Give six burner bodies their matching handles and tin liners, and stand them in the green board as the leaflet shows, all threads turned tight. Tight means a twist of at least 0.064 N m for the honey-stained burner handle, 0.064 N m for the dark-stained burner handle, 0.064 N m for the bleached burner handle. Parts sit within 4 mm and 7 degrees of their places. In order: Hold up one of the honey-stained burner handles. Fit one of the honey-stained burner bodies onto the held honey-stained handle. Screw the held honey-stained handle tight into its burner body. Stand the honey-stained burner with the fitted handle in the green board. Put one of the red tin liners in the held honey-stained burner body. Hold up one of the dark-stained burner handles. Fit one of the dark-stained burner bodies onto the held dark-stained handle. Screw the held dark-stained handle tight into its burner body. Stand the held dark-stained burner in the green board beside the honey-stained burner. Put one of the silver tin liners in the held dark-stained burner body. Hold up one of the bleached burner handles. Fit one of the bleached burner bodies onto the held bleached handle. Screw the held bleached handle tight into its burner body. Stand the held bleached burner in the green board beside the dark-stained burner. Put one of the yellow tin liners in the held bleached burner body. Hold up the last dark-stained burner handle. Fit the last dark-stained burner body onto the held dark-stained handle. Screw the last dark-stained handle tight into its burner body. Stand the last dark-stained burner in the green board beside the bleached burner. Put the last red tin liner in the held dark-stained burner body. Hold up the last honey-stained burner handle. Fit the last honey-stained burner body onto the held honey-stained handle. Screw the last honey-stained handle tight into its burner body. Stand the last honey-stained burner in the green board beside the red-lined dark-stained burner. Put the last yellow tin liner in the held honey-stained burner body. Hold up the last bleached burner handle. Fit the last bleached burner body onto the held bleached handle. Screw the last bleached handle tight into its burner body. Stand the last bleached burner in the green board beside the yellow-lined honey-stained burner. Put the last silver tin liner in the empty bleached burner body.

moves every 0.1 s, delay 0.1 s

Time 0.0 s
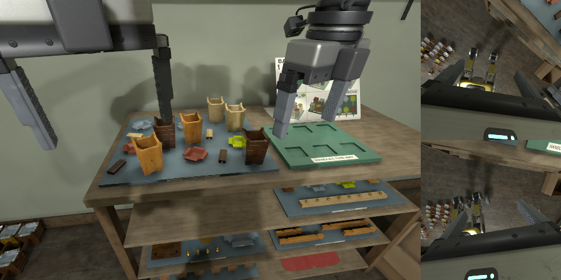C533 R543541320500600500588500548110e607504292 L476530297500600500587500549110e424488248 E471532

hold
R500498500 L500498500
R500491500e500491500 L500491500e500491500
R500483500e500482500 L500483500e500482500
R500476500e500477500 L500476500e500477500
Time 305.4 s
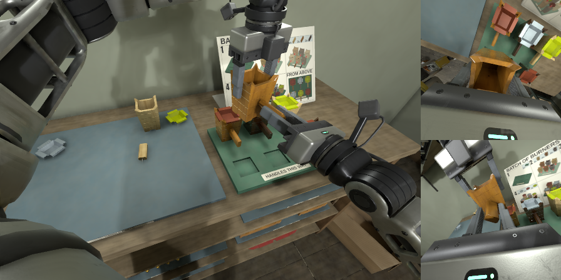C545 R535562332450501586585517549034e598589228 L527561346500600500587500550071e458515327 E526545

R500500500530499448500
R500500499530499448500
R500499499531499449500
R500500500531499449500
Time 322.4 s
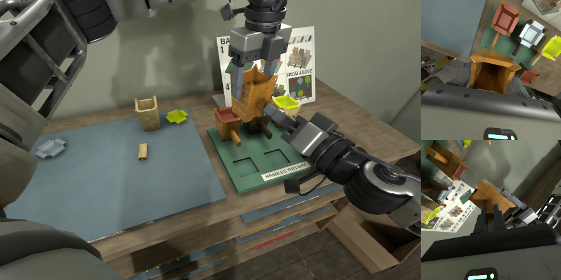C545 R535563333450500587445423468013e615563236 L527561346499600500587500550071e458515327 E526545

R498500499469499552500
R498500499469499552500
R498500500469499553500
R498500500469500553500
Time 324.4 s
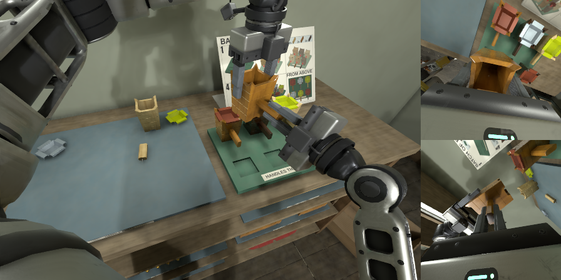C545 R535563333450501586456586473013e562604226 L527561346499600500587500550071e458515327 E526545

R499500500493499511500
hold
hold
R498500500500499500527
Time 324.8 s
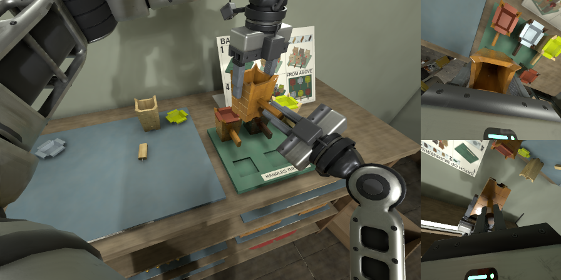C545 R535562333449501586434564461013e558604227 L527560346500600500587500550071e458515327 E526545

hold
hold
hold
R501500500502500496500
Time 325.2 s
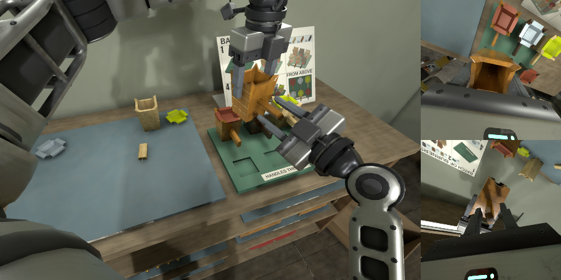C545 R534562333449501586434564460040e558604227 L527561346500600500587500550071e458515327 E526545

R501500500513500478500
R500500500525500459500
R500500500530499450500
R500500500530499448500
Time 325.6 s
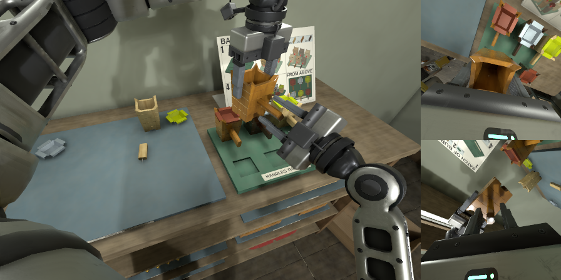C545 R534562333449501586458587475040e566603226 L527561346500600500587500550071e458515327 E526545

R500500500531500448500
R500500499531499448500e546481501
R500500499531499448500
R501500500531499449500
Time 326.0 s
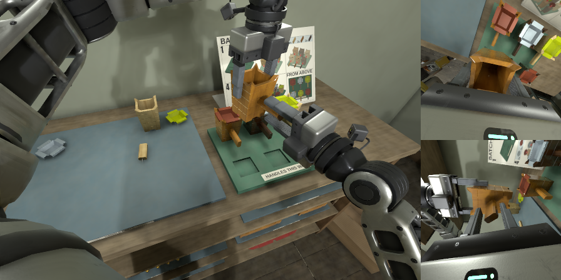C545 R534563333449501586533593518040e585597227 L527561346500600500587500550071e458515327 E526545

R500501500530499449500
R500500500530500448500
R500499499531499448500
R499500500527499449500
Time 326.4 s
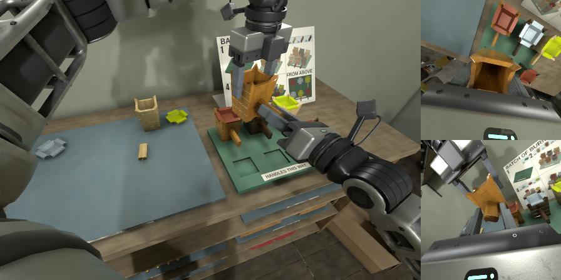C545 R534563333449501586583528548040e599588229 L527561346500600500587500550071e458515327 E526545

R499503503509504456500
R499504505492511464500
R499503505484515467500e493474546
R501503504482517467500e486467554
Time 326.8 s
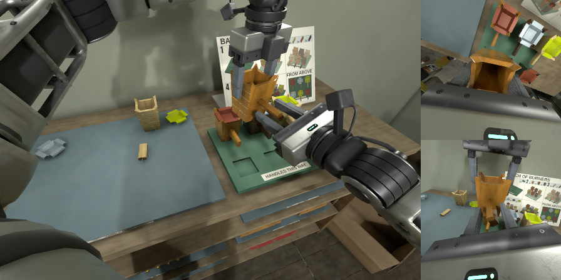C545 R534564334463523590581460544040e603575242 L527561346500600500587500550071e458515327 E526545

R502503504481517467500
R503502503483516470460
R502501500489510481500
R501501499495504493500
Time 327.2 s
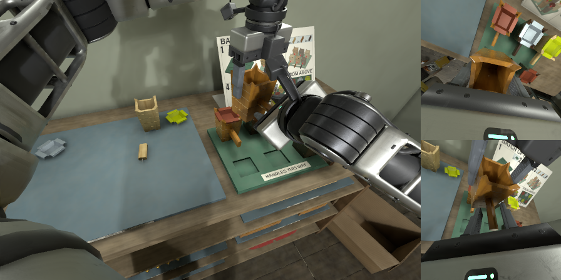C545 R535564336497552586568438539038e596564259 L527561346500600500587500550071e458515327 E526545

hold
R501502500498501502500
R499503500491501513500
R498503499484501525500
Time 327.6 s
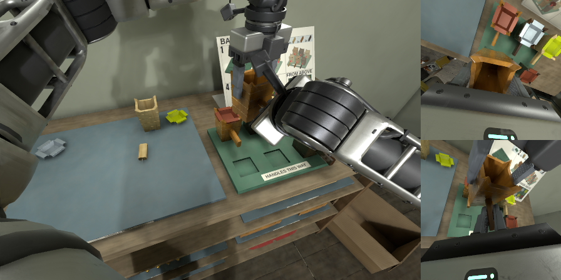C545 R535564336503555583566436540013e593562262 L527561346500600500587500550071e458515327 E526545

R498503498481501531500
R497503498480501532500
R496502498480501533500
R496502498482500531500
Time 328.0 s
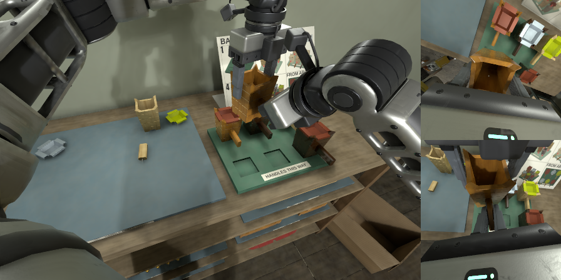C545 R534565335477570568584480550013e593566260 L527561346500600500587500550071e458515327 E526545

R497501498488500519500
hold
hold
hold
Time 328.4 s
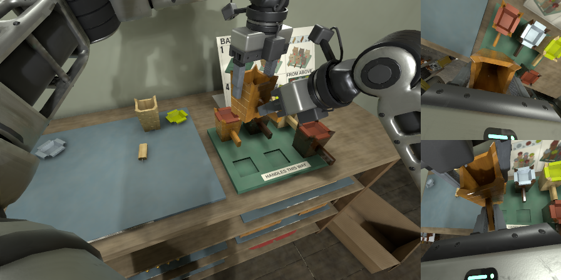C545 R533565335458571557586511550014e592570258 L527561346497600499586503550071e459515327 E526545

R500501500501499497500
R500501500504499492500 L501499501501501497521
R500501500504499493500
L500499500
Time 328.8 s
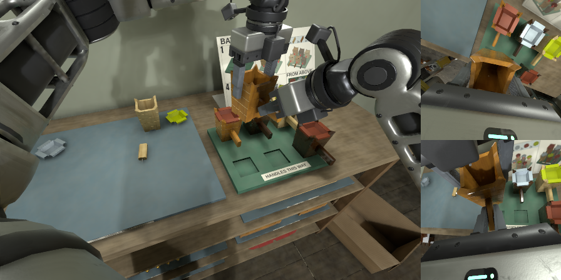C545 R533566335463572559586503550013e592569259 L527560346499600500587501550090e458515327 E526545

hold
L500497500
L500478500
L498456499501499500495
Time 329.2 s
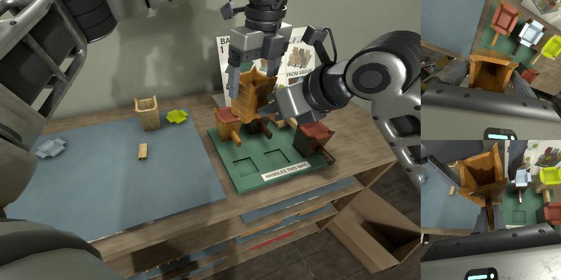C545 R533566335464572559586502551013e592569259 L527560346500600500587500550092e458515327 E526545

L488445493502499501500
L475448487502499502500e482467488
L458466481502498502500e460467485
L446488477502498502500e445481486
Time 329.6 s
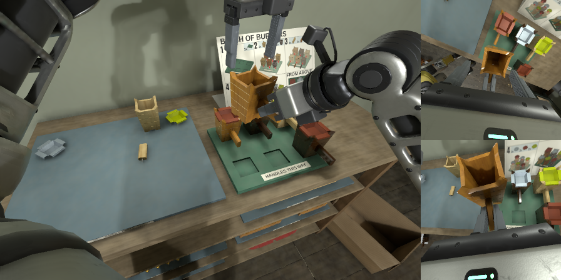C545 R533565335464572559586502551013e592569259 L522540344499600502586500551087e455504324 E526545

R499501499500500501500 L440509482502498502500
R500503499 L442523493503498502500
R501503500501501501500 L452536512503498502500
L464544528503498502500
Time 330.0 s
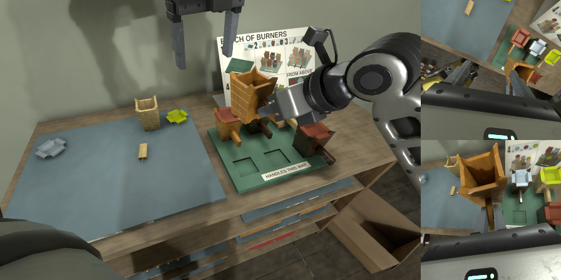C545 R533566334463572559586503551013e592569258 L498540337497600507585499553087e432502319 E526545

L475548540503498503500
L482548545503497503500e496518504
L485547547503497502500e501515505
L486546548504498502500e504519507
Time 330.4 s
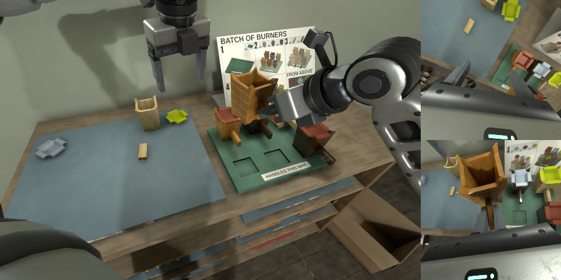C545 R533566335463571560587502550013e592570258 L486560352493599511583500556087e423512319 E526545

L486546548504498502500e508521509
L486547548504498502500
L486547548505498502500
L487547548505498501500
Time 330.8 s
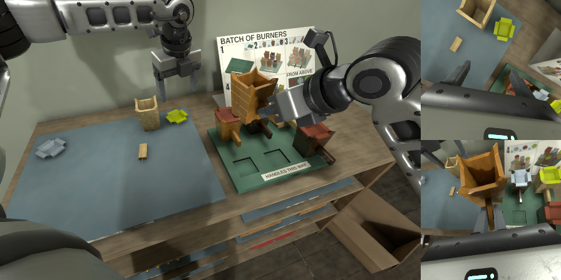C545 R533566335463571560587502550013e592570258 L480579372490598515581500559087e426521323 E526545

L487546548504499501500
L487546546503499501500
L490542537503499501500
L494536526503499501500
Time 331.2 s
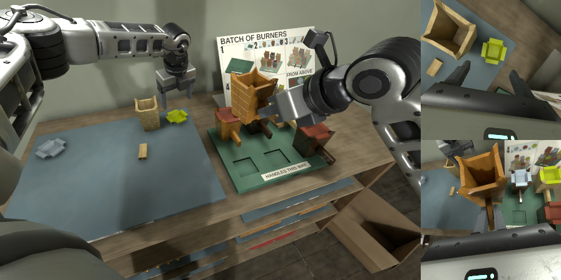C545 R533566335463571560587502550013e592570258 L474599392487597519579499561087e436530327 E526545

L498521514
L500508505
hold
hold
